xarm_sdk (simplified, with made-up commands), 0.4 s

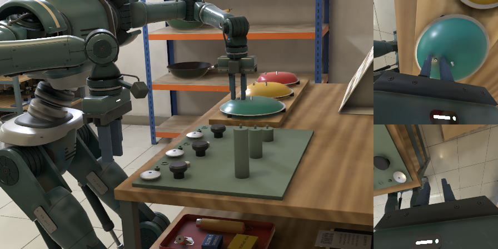R 351 -399 114, 1 -1 -100, -1 -100 1, 29. L 411 297 66, 0 0 -100, 100 2 0, 20. Base. Camera 872 -1310 461, -35 89 -28, 93 35 -6
right.set_servo_cartesian([350.8, -398.8, 114.3, 179.7, -0.3, -0.4])
right.set_gripper_position(226)
left.set_servo_cartesian([410.7, 297.0, 66.5, -179.9, 0.1, 91.4])
left.set_gripper_position(157)
base.move(0.0, 0.0, 0.0)

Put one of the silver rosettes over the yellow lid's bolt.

right.set_servo_cartesian([350.8, -398.8, 114.4, 179.7, -0.3, -0.4])
left.set_servo_cartesian([409.4, 285.2, 87.1, -179.9, 0.1, 88.9])
